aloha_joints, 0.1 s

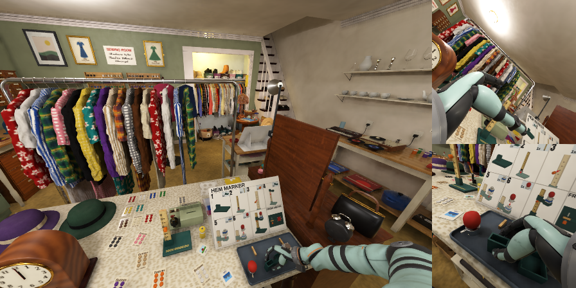R joints 6 71 -60 75 5 30 83, 309 -423 33, 2 57 -82, 100 -2 1, 20, tips 13 23 105, 20 55 105, 5 55 105. L joints -11 42 -26 104 -1 43 92, 347 180 266, 21 -96 17, -92 -25 -30, 81, tips 13 10 103, 18 -89 104, 3 -89 105. Torso joints 372. Base. Camera 86 -41 778, 82 -40 -41, -43 -90 1
[-0.194, 0.733, -0.460, 1.821, -0.020, 0.753, 1.609, 1.00, 0.013, 0.010, 0.103, 0.018, -0.089, 0.104, 0.003, -0.089, 0.105, 0.111, 1.234, -1.047, 1.304, 0.090, 0.517, 1.449, 0.25, 0.013, 0.023, 0.105, 0.020, 0.055, 0.105, 0.005, 0.055, 0.105, 0.372, 0.000, 0.000, 0.000]

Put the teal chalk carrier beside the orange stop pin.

[-0.194, 0.733, -0.460, 1.821, -0.020, 0.753, 1.609, 1.00, 0.013, 0.010, 0.103, 0.018, -0.089, 0.104, 0.003, -0.089, 0.105, 0.111, 1.234, -1.047, 1.304, 0.090, 0.517, 1.449, 0.15, 0.013, 0.027, 0.105, 0.020, 0.050, 0.105, 0.005, 0.050, 0.105, 0.372, 0.000, 0.000, 0.000]
